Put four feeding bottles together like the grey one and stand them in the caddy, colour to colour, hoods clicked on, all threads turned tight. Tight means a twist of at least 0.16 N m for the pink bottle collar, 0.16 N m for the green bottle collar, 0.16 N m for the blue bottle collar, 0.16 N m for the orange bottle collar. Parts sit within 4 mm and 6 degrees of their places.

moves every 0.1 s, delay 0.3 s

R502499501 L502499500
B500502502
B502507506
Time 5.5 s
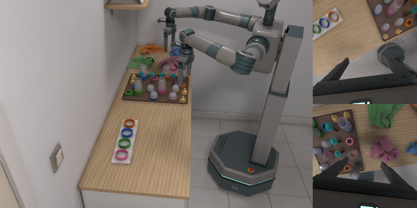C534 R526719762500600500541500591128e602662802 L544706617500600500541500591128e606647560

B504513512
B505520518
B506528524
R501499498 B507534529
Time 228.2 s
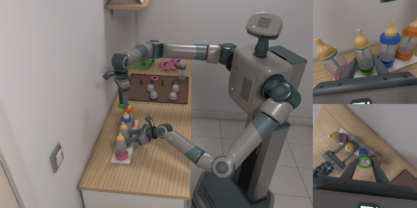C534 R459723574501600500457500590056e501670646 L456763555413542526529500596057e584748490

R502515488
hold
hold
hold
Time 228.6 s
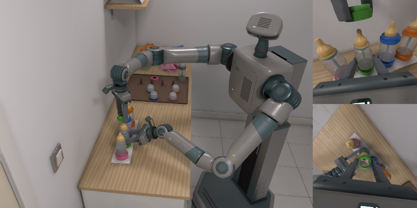C534 R460729554500600501445500584056e501672628 L456763555413542526529500596057e584748490

R501499500
hold
hold
hold
R501499501
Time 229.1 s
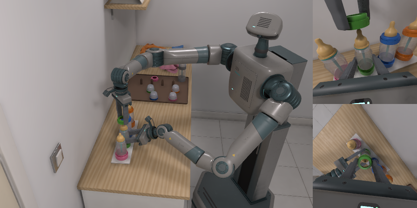C534 R460731553500600500444500583056e501673627 L456763555413542526529500596057e584748490

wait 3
R502506501501490500500
R502514501501481500500
R502523501500477500500
R502527501500478500500
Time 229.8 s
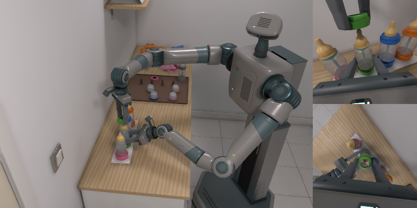C534 R460731553500600500444500583056e501673628 L456763555413542526529500596057e584748490

R502528501500485500500
R502525501
R502519501
R501513500
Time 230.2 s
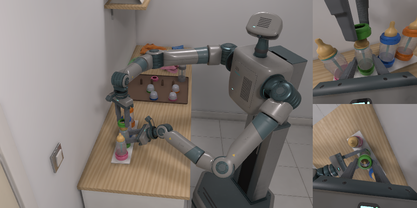C534 R460738554500600500426500568056e501677628 L456763555413542526529500596057e584748490

hold
hold
hold
R501501500500522500500
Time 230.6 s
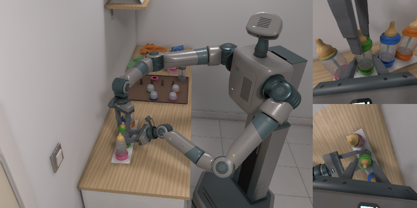C534 R460745554500600500422500562057e501681628 L456763555413542526529500596058e584748490

R501501500500543500500
R501501500500559501500
R501501500500564501500
R501501500500565501500
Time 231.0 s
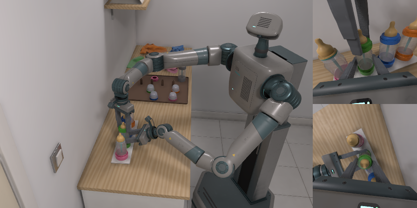C534 R460746554500600500425500566056e502681628 L456763555413542526529500596057e584748490

R501501501500565500500
R501501501500565500500
R501501501500565500500
R501501501501566500500
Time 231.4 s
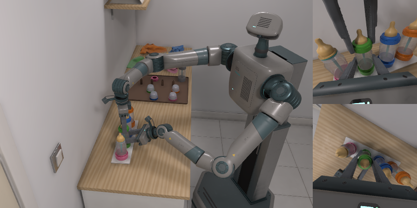C534 R460746554500600500487500599056e502682628 L456763555413542526529500596057e584748490

R501501501501566500500
R501501501501566500500
R501501501501565500500
R501501501500565500500
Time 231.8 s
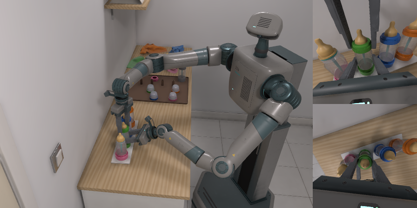C534 R460746554500600500559500581056e502683628 L456763555413542526529500596057e584748490

R501501501500565500500
R502501501500566500500
R502501501500566500500
R502501501500566499500
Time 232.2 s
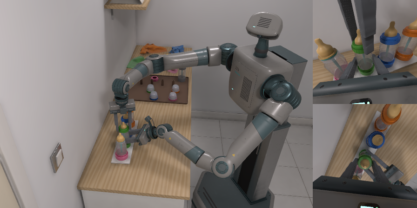C534 R460746553500600500599500517056e502684628 L456763555413542526529500596057e584748490

R502501501500565499500e501509494
R502501501500565499500
R502501501500565499500
R502501501500565499500
